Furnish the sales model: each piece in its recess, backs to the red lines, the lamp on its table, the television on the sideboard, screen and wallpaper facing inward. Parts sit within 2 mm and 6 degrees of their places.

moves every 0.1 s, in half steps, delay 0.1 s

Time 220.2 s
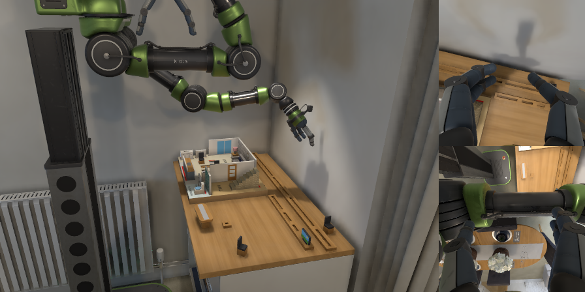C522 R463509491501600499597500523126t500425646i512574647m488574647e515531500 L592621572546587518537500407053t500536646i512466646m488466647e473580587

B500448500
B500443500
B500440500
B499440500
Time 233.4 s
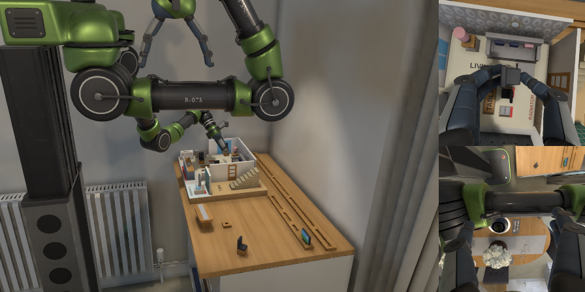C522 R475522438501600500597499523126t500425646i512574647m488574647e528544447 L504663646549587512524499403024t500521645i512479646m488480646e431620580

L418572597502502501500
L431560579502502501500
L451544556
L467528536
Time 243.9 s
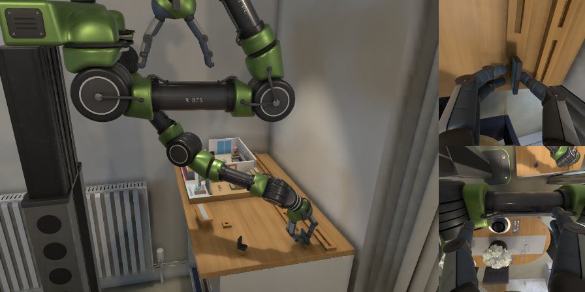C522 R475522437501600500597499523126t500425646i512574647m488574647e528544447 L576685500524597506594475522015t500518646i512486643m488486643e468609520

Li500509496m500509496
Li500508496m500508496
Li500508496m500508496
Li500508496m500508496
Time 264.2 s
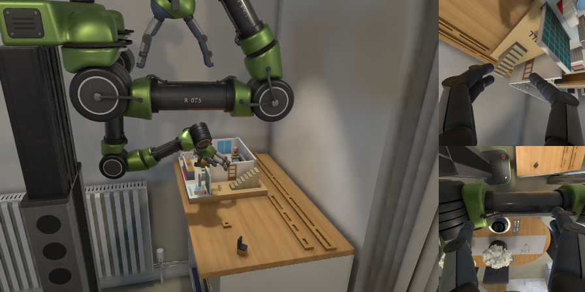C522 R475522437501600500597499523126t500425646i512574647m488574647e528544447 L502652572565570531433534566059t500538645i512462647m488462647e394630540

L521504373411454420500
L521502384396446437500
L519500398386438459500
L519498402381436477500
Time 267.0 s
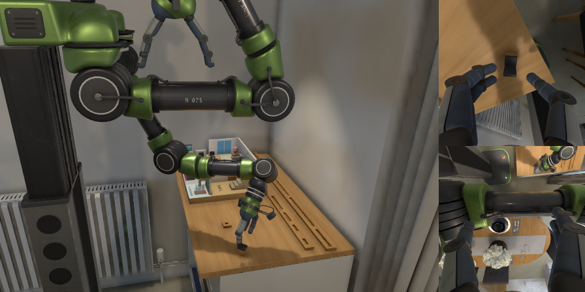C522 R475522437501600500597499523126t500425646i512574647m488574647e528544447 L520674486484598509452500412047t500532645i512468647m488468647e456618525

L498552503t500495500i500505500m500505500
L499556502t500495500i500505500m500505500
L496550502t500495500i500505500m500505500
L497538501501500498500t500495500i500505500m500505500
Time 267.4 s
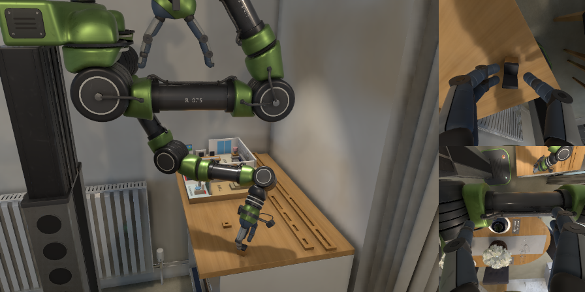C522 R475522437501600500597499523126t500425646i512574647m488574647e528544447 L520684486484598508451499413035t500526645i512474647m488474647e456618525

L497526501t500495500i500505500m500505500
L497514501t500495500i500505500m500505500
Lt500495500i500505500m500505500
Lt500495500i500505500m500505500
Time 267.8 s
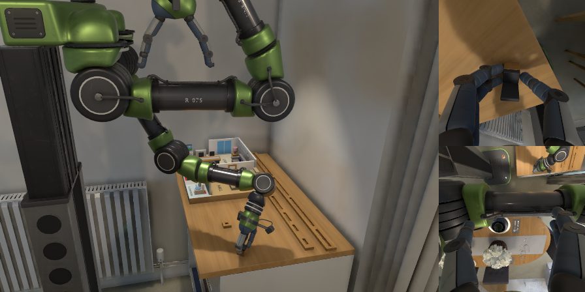C522 R475522437501600500597499523126t500425646i512574647m488574647e528544447 L520686486485598509451500413025t500521646i512479647m488479647e456618524

Lt500501500i500502500m500501500
Lt500496498i500504498m500504498
Lt500490496i500507497m500507497
Lt500486495i500509497m500510497
hold
L498498503i500509497
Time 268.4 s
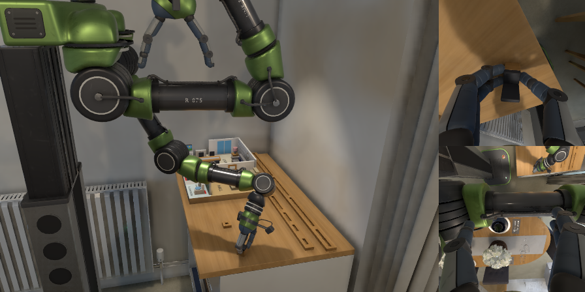C522 R475522437501600500597500523126t500425646i512574647m488574647e528544447 L520686486485598509451500413022t500519645i512480646m488480646e456618524

Lm500510497
Li500510497
hold
hold
L496488502
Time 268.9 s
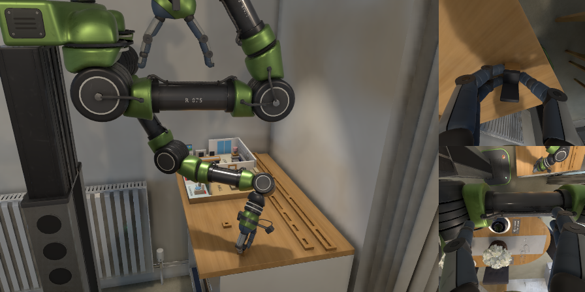C522 R475522437501600500597499523126t500425646i512574647m488574647e528544447 L520686487485598509451500413022t500519645i512480646m488480647e456618525

L495472504
L494448513500496500500
L492426526500488500500
L487410553498474499500
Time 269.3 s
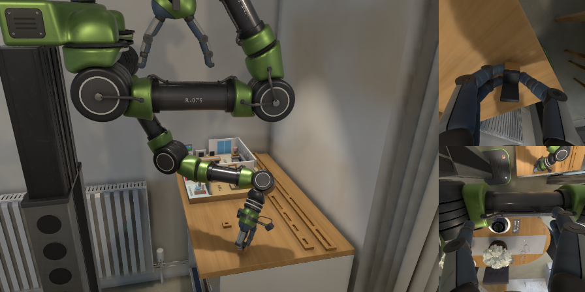C522 R475522437500600500597500523126t500425646i512574647m488574647e528544447 L520681487485598508452500412022t500519645i512480646m488480647e454619526

L478402581497462498500
L467400612494446494500
L462400635494434491500
L458406649494426491500
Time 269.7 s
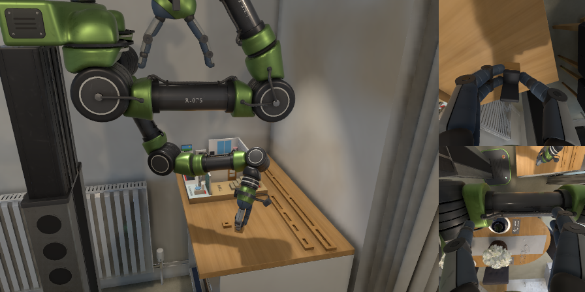C522 R475522437500600500597500523126t500425646i512574647m488574647e528544447 L517665501486599503474499403022t500519645i512480646m488480647e443625535

L458418652494426494500
L458442652496430499500
L459466650498434503500
L459486650500438507500
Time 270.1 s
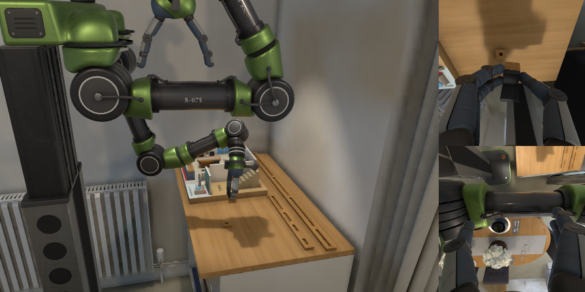C522 R475522438501600500597499523126t500425646i512574647m488574647e528544447 L510652526490599494516495401022t500519645i512480646m488480647e431629543

L459496650502440508500
L458500652503440509500
L458500652503440509500
L458500652502440508500
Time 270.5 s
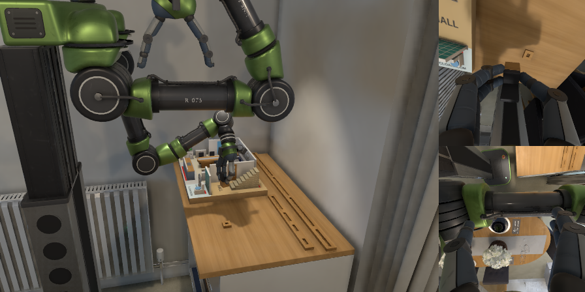C522 R475522438500600500597500523126t500425646i512574647m488574647e528544447 L503651552489599490550497413022t500519645i512480646m488480647e425630546

L458500652500438507500
L458500652501436506500
L460500653501434503500
L460500653502434501500
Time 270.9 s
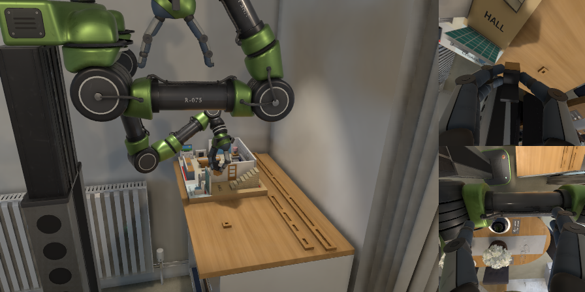C522 R475522438501600500597499523126t500425646i512574647m488574647e528544447 L497651577489598485578499437022t500519645i512480646m488480647e424630551

L458500652502434501500
L456502651503434499500
L456504651503434499500
L456516651502434501500
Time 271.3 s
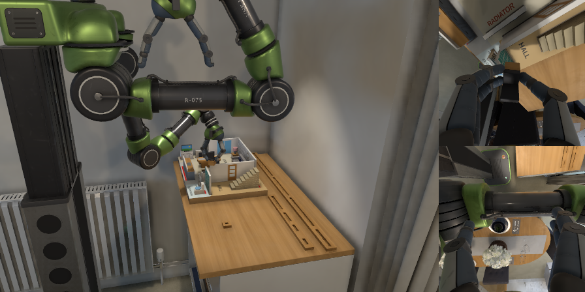C522 R475522438501600500597499523126t500425646i512574647m488574647e528544447 L490651602496598482596499471022t500519645i512480646m488480647e424629557

L459530647502434501500
L463548633502440501500
L468564615502448501500
L475576586503462502500
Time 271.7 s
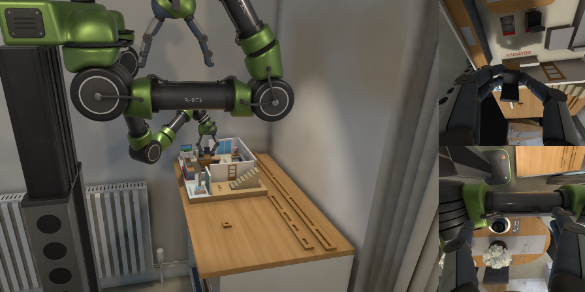C522 R475522438501600500597499523126t500425646i512574647m488574647e528544447 L484657626502598481600500508022t500519645i512480646m488480647e423627565

L482582557504474501500
L490578529
L495570511503494499500
L498552503
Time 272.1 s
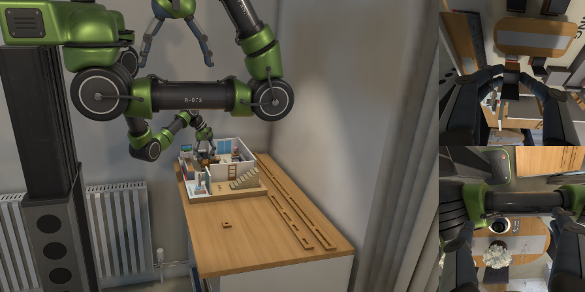C522 R475522438501600500597499523126t500425646i512574647m488574647e528544447 L481670636504598483598500522022t500519645i512480646m488480647e423627565

L497534501
L498518499
hold
hold
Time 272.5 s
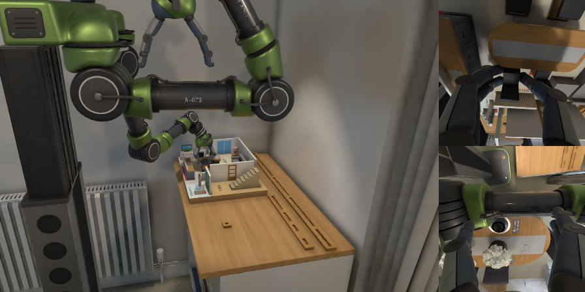C522 R475522438501600500597499523126t500425646i512574647m488574647e528544447 L481676636504598483597500523022t500519645i512480646m488480647e422628565

hold
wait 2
L499496497
hold
hold
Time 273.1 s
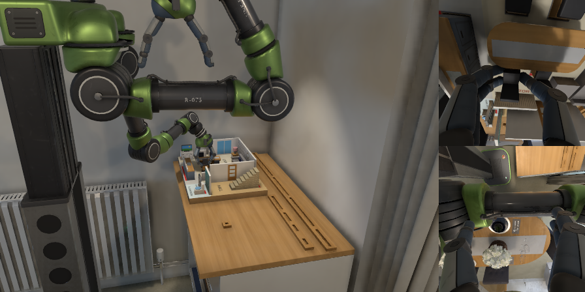C522 R475522438501600500597500523126t500425646i512574647m488574647e528544447 L482676636504598483597500523022t500519645i512480646m488480647e422628565

L498498496t500489496m500511496
hold
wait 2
L498504499501500503500
L497510501499502504500
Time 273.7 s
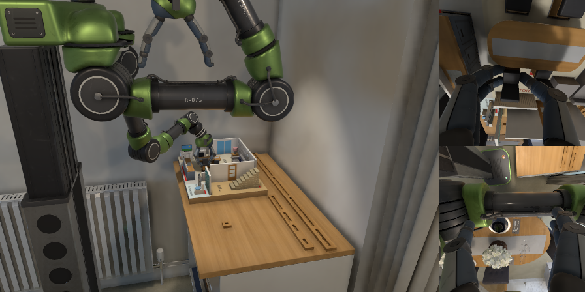C522 R475522438501600500597499523126t500425646i512574647m488574647e528544447 L481676636504598483597500523022t500519645i512480646m488480646e422628565

L497512501499502504500
L497512501
L498512499
L498512499
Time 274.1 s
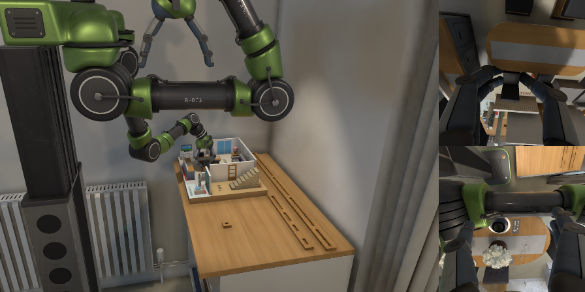C522 R475522438501600500597500523126t500425646i512574647m488574647e528544447 L481678636502598483598502522022t500519645i512480646m488480646e423627565

L498512499
L498510499
L498506499
hold
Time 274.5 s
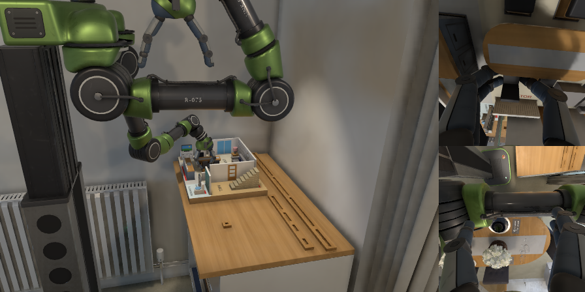C522 R475522438501600500597499523126t500425646i512574647m488574647e528544447 L481681636502599483598502522022t500519645i512480646m488480646e423627565

hold
L498498499t500495499i500505499m500505499
L498496499t500499500i500500501m500500501
L498492499t500501500i500498500m500498500
L498490499t500503500i500497500m500497500
L499488497t500504499i500496499m500497499
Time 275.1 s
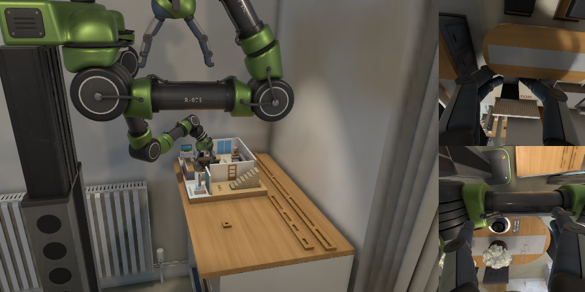C522 R475522438501600500597500523126t500425646i512574647m488574647e528544447 L481680636502599483598502522026t500521645i512478647m488478647e423627565

L499482497t500509500i500493500m500493500
L499464497t500509500i500492500m500492500
L497442498
L492422490509500501500
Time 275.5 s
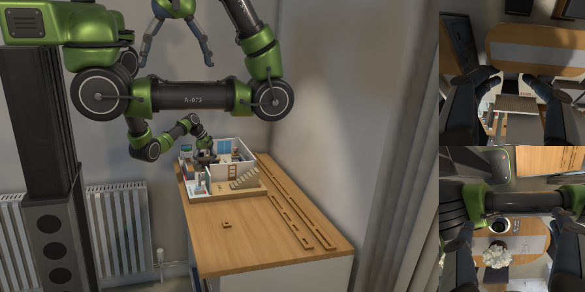C522 R475522438501600500597500523126t500425646i512574647m488574647e528544447 L481676636502599483598502522041t500529645i512471647m488472647e423627565

L485412478516500501500
L471410457522500503500
L457410438524500504500
L443410420518500502500t500501501
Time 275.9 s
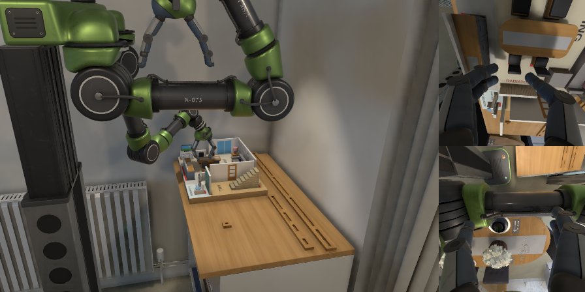C522 R475522438501600500597500523126t500425646i512574647m488574647e528544447 L478662632501600492598501522045t500531645i512469647m488470647e419630558

L435412410507500500500
L434422414491500499500
L441438426479500499500
L457460448474500500500
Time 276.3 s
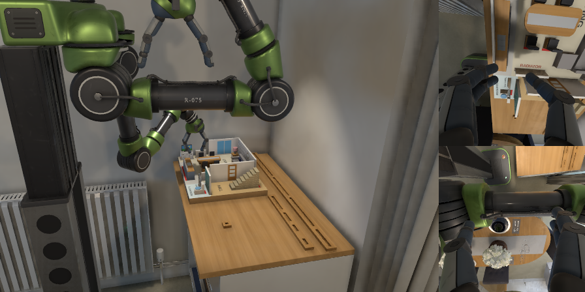C522 R475522437501600500597499523126t500425646i512574647m488574647e528544447 L468648618501600496597500522046t500532646i512469647m488470647e414631548

L471478467475500498500
L485492483
L491496492491500499500
hold
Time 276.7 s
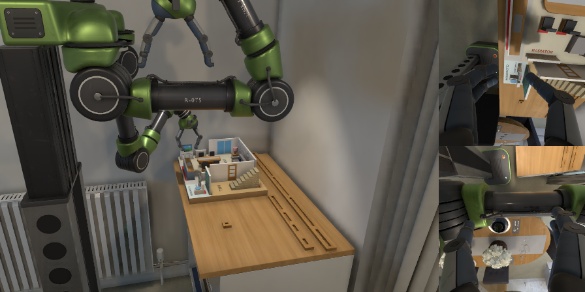C522 R475522438500600500597500523126t500425646i512574647m488574647e528544447 L463644612502599484597501522046t500532646i512469647m488470647e414631549

hold
hold
hold
hold
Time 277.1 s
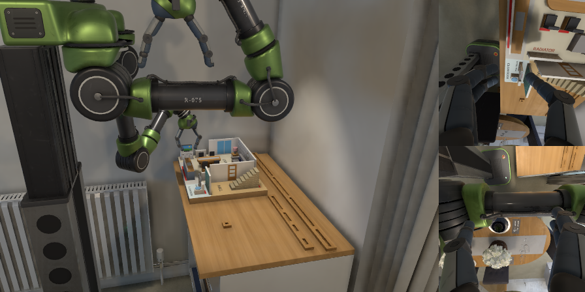C522 R475522438501600500597499523126t500425646i512574647m488574647e528544447 L463644612502599483598502522046t500532646i512469647m488470647e414631549

hold
hold
hold
hold
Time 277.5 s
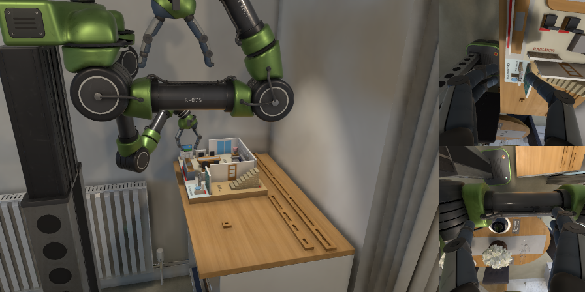C522 R475522438501600500597500523126t500425646i512574647m488574647e528544447 L463644612502599483598502522046t500532646i512469647m488470647e414631549

hold
hold
hold
hold
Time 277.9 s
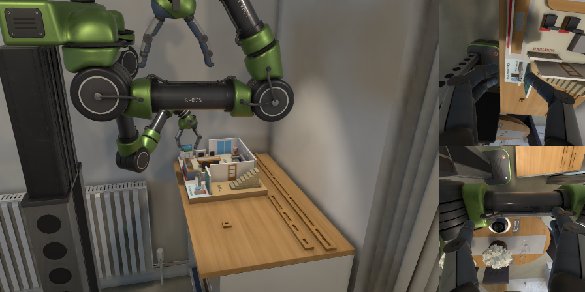C522 R475522438501600500597500523126t500425646i512574647m488574647e528544447 L463644612502599483598502522046t500532646i512469647m488470647e414631549

done
